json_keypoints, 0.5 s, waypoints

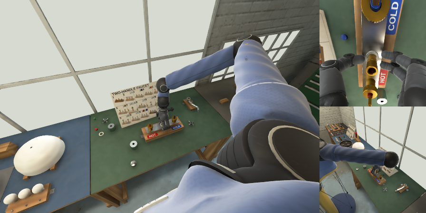R 577 -392 70, 0 0 -100, -98 22 0, 38, tips 0 -31 159, 15 30 160, -15 30 160. Base. Camera 123 -55 846, 58 -40 -71, -57 -82 0
{"arm": {"points": [576.6, -392.6, 190.1, 605.6, -398.6, 70.2, 548.5, -385.7, 70.1], "thumb": [0.0, -31.0, 159.1], "index": [15.2, 29.9, 160.4], "middle": [-15.2, 30.1, 160.1]}, "base": [0.0, 0.0, 0.000]}

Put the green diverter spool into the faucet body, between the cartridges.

{"arm": {"points": [590.0, -367.1, 273.6, 612.0, -371.5, 153.7, 568.9, -361.7, 153.6], "thumb": [0.0, -24.5, 159.0], "index": [15.2, 22.5, 160.4], "middle": [-15.2, 21.8, 160.1]}}
